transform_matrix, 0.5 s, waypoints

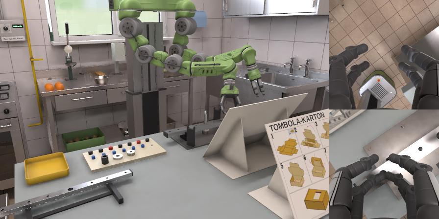R 593 83 96, 38 -32 -87, -64 -77 1, 17, tips 18 -16 146, 18 16 146, -18 8 144, -18 -5 142. L 514 421 141, 24 24 -94, 71 -71 0, 57, tips 18 37 146, 18 -36 147, -18 -36 147, -18 37 147. Base. Camera 1503 -951 554, -79 54 -31, 57 82 -1
right matrix: 0.669 -0.638 0.381 0.593 -0.551 -0.770 -0.321 0.083 0.498 0.005 -0.867 0.096; gripper: 0.017; thumb: 0.018 -0.016 0.146; index: 0.018 0.016 0.146; middle: -0.018 0.008 0.144; ring: -0.018 -0.005 0.142
left matrix: 0.662 0.709 0.242 0.514 0.667 -0.705 0.241 0.421 0.341 0.002 -0.940 0.141; gripper: 0.057; thumb: 0.018 0.037 0.146; index: 0.018 -0.036 0.147; middle: -0.018 -0.036 0.147; ring: -0.018 0.037 0.147
base: 0.000 0.000 0.000

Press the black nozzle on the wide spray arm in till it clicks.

right matrix: 0.666 -0.640 0.383 0.594 -0.554 -0.768 -0.322 0.085 0.500 0.003 -0.866 0.092; index: 0.018 0.017 0.146; middle: -0.018 0.000 0.142; ring: -0.018 -0.003 0.144
left matrix: 0.663 0.709 0.240 0.516 0.667 -0.705 0.240 0.423 0.339 0.001 -0.941 0.139; gripper: 0.058
